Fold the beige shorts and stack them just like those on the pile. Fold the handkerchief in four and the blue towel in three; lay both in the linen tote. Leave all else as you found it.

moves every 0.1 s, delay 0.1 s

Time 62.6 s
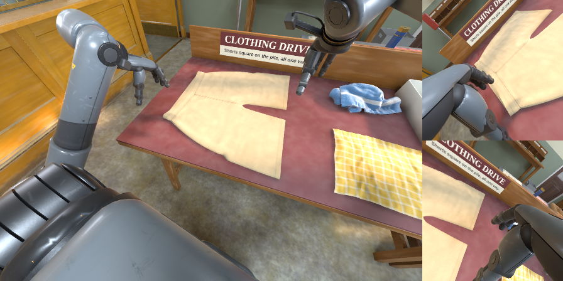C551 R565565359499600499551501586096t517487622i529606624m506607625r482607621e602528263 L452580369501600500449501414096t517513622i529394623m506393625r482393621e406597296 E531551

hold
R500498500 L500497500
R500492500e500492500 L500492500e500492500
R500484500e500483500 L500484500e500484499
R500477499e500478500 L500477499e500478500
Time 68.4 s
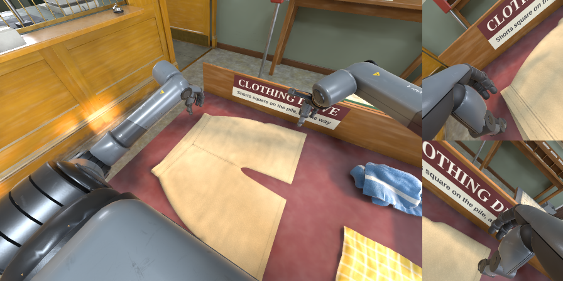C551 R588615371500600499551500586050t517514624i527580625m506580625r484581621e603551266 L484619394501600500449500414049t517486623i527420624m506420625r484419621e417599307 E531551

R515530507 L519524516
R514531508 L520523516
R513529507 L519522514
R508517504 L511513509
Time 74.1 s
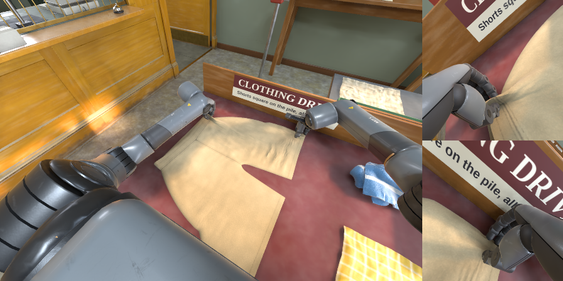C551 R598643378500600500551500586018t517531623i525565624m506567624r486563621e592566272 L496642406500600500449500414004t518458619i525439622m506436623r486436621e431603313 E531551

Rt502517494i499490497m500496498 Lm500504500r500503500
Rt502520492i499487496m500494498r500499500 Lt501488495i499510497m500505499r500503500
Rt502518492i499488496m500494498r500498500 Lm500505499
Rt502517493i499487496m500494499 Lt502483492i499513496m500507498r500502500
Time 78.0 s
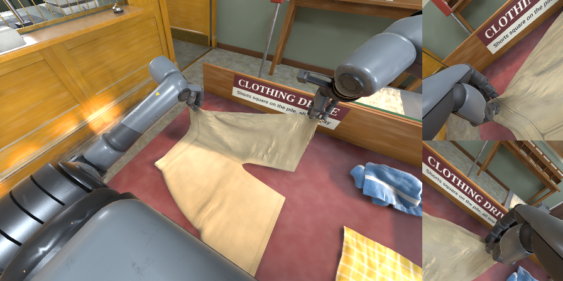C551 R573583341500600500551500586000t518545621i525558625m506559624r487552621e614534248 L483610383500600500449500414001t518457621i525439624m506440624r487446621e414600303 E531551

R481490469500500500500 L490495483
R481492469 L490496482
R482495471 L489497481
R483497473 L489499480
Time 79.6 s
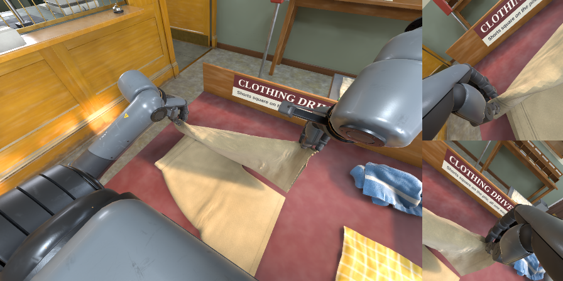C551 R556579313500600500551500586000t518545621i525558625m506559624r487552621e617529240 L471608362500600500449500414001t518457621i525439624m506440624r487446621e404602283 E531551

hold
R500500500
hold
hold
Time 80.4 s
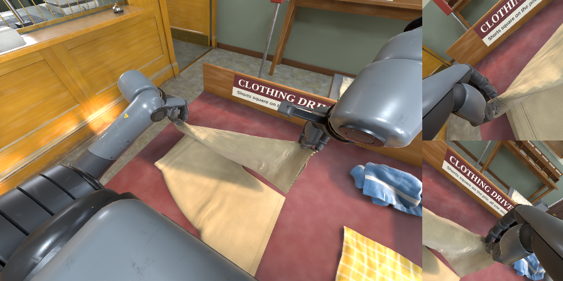C551 R555579313500600500551500586000t518545621i525558625m506559624r487552621e617529240 L471608362500600500449500414001t518457621i525439624m506440624r487446621e404602283 E531551

hold
L500500500
hold
R501500501 L501500501 B499500500
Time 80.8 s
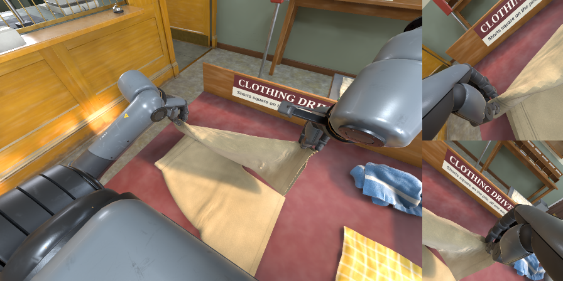C551 R555579313500600500551500586000t518545621i525558625m506559624r487552621e617529240 L471609362500600500449500414001t518457621i525439624m506440624r487446621e404602283 E531551

R501500502 L501500502 B498500500
R501499502 L501500502 B497500500
R501499502 L502499502 B496500500
R502499503 L502499503 B496500500
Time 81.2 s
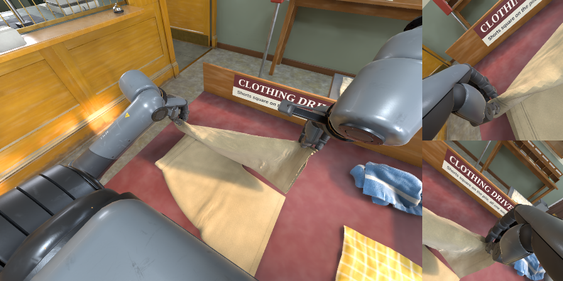C551 R556579313500600500551500586000t518545621i525558625m506559624r487552621e617529240 L471609363500600500449500414001t518457621i525439624m506440624r487446621e404602284 E531551

R503500504 L502500504 B495500500
R504500505 L503500505 B494500500
R504500506 L503500506 B493500500
R503499506 L503499506 B493500500
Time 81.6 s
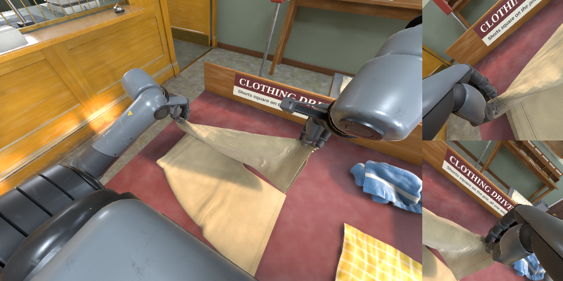C551 R557579315500600500551500586000t518545621i525558625m506559624r487552621e617529241 L472609365500600500449500414001t518457621i525439624m506440624r487446621e405602286 E531551

R504499506 L504500507 B492500500
R505500507 L505500508 B491500500
R505500508 L505499508 B490500500
R505499508 L505499508 B490500500
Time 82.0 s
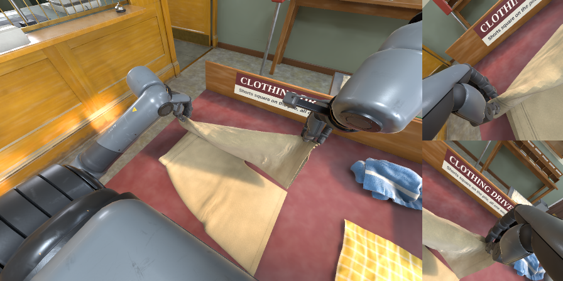C551 R559579318500600500551500586000t518545621i525558625m506559624r487552621e617529241 L474609368500600500449500414001t518457621i525439624m506440624r487446621e406601289 E531551

R505499509 L505500509 B489500500
R505500510 L505500510 B488500500
R506500510 L506500510 B488500500
R506499510 L507500510 B488500500
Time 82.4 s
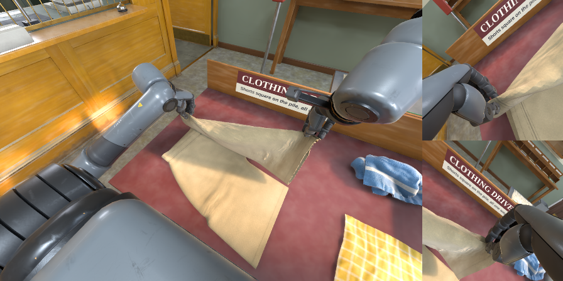C551 R561579322500600500551500586000t518545621i525558625m506559624r487552621e616530242 L477609372500600500449500414001t518457621i525439624m506440624r487446621e408601293 E531551

R507499511 L507499511 B487500499
R508500512 L507499512 B486500500
R508499512 L507500512 B485500500
R507499512 L507499513 B485500500
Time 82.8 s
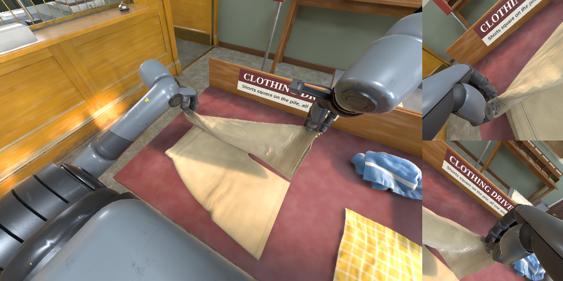C551 R564579327500600500551500586000t518545621i525558625m506559624r487552621e616531243 L480609377500600500449500414001t518457621i525439624m506440624r487446621e410600298 E531551

R507500512 L507499513 B485500500
R508500513 L508500513 B485500500
R509500514 L508500513 B484500500
R508499514 L508499514 B483500500
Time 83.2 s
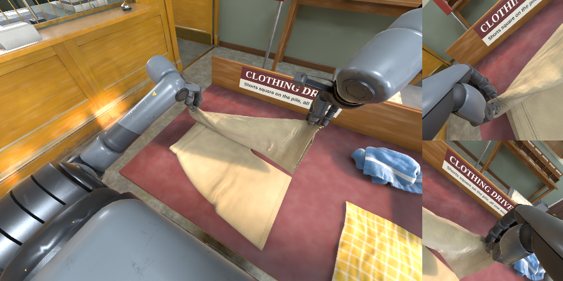C551 R567579333500600500551500586000t518545621i525558625m506559624r487552621e615532245 L483609383500600500449500414001t518457621i525439624m506440624r487446621e414599304 E531551

R508499513 L508499514 B483500500
R508499513 L508500513 B483500500
R509500514 L508500514 B483500500
R509500515 L509500515 B483500500
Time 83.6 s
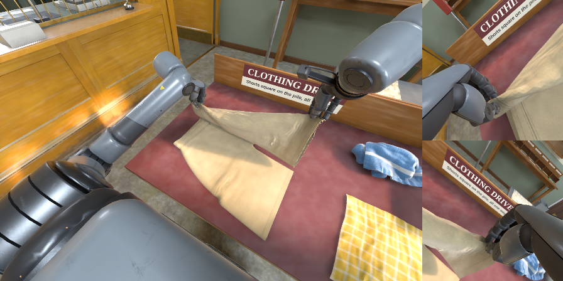C551 R571579339500600500551500586000t518545621i525558625m506559624r487552621e614532248 L487609389500600500449500414001t518457621i525439624m506440624r487446621e417598309 E531551

R508499515 L509499515 B483500500
R508499515 L509500515 B483500500
R509499514 L508500515 B483500500
R509499514 L508500514 B483500500
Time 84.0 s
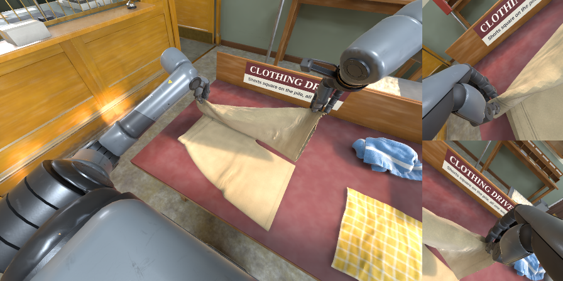C551 R575579346500600500551500586000t518545621i525558625m506559624r487552621e613533250 L491609396500600500449500414001t518457621i525439624m506440624r487446621e422597314 E531551

R509500514 L509499514 B482500500
R509500515 L509499515 B482500500
R508499514 L508499514 B483500500
R509499514 L508500514 B483500500
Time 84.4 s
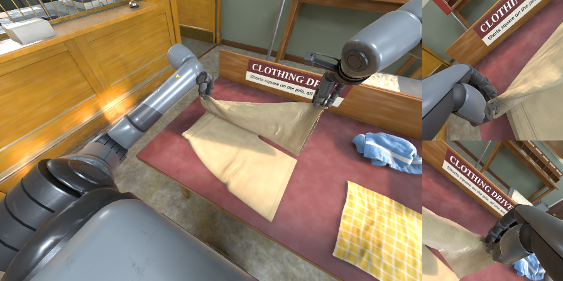C551 R579579352500600500551500586000t518545621i525558625m506559624r487552621e611534253 L494609402500600500449500414001t518457621i525439624m506440624r487446621e427595319 E531551

R509500514 L509500514 B483500500
R509500514 L509499514 B483500500
R508499513 L508499514 B484500500
R507499513 L508500513 B484500500
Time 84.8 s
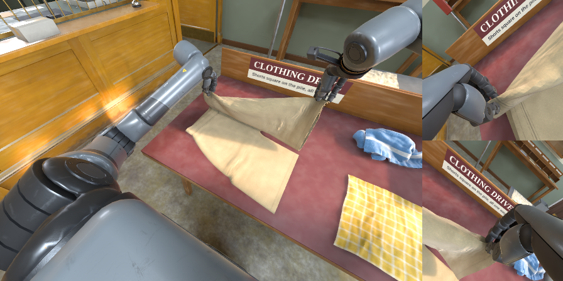C551 R583579359500600500551500586000t518545621i525558625m506559624r487552621e609535257 L498609408500600500449500414001t518457621i525439624m506440624r487446621e432593323 E531551

R508500513 L508500513 B484500500
R508500513 L508500513 B485500500
R508499512 L507499513 B485500500
R507499512 L507499512 B485500500
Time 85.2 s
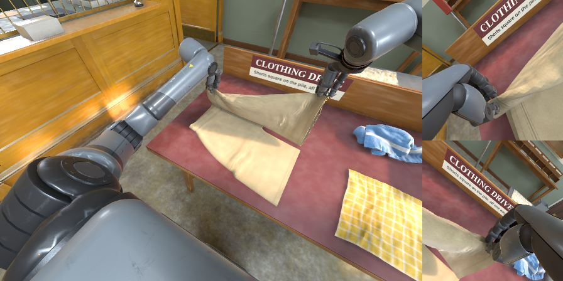C551 R586579365500600500551500586000t518545621i525558625m506559624r487552621e607536260 L502609414500600500449500414001t518457621i525439624m506440624r487446621e437590327 E531551

R507499512 L507500511 B486500500
R506499511 L506499511 B487500500
R507500511 L506499511 B487500500
R506500511 L506500510 B488500500
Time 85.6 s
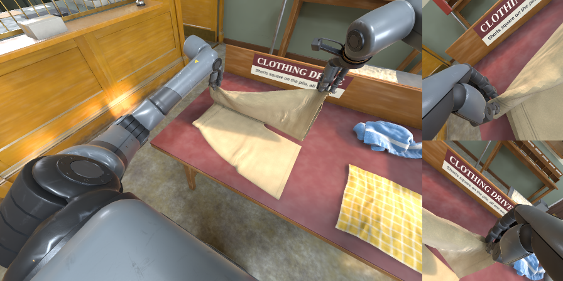C551 R589579370500600500551500586000t518545621i525558625m506559624r487552621e604536264 L505609420500600500449500414001t518457621i525439624m506440624r487446621e442588330 E531551

R506499509 L506500510 B488500500
R505499509 L506499510 B489500500
R505499508 L505499508 B489500500
R505499508500500500500 L505499508 B490500500
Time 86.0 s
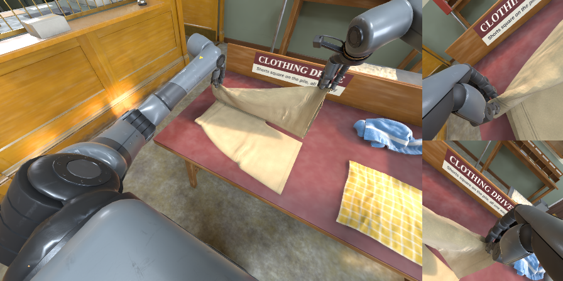C551 R592579374500600500551500586000t518545621i525558625m506559624r487552621e601537266 L507609424500600500449500414001t518457621i525439624m506440624r487446621e446585332 E531551

R505500508 L504501507 B491500500
R504500507 L504499507 B492500500
R504500506 L504500507 B492500500
R504499505 L504499506 B493500500
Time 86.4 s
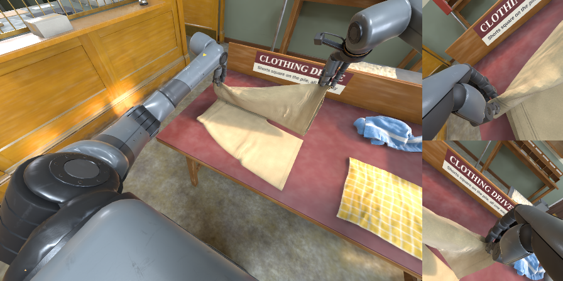C551 R594579378500600500551500586000t518545621i525558625m506559624r487552621e598537269 L509609428500600500449500414001t518457621i525439624m506440624r487446621e450583334 E531551

R503499505 L503500504 B494500500
R502500504 L503499504 B495500501
R502500504 L502500504 B495500501
R502500503 L502500503 B496500500
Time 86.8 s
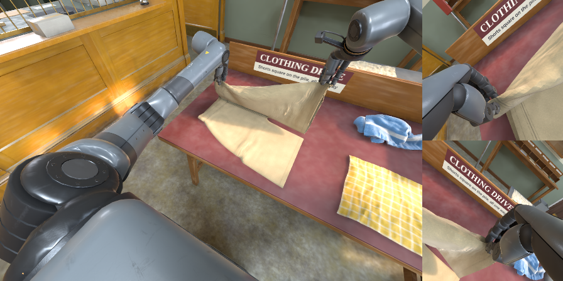C551 R595579380500600500551500586000t518545621i525558625m506559624r487552621e596538271 L511609430500600500449500414001t518457621i525439624m506440624r487446621e453581335 E531551

R501499502 L501500502 B497500500
R501499501 L501499501
L500499501 B499500500
R501500501 L500500501
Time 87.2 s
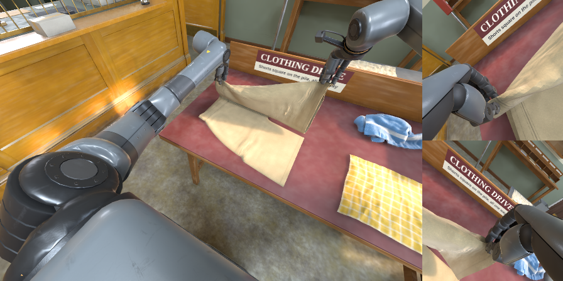C551 R596579381500600500551500586000t518545621i525558625m506559624r487552621e595538272 L512609431500600500449500414001t518457621i525439624m506440624r487446621e454581335 E531551

hold
hold
hold
hold
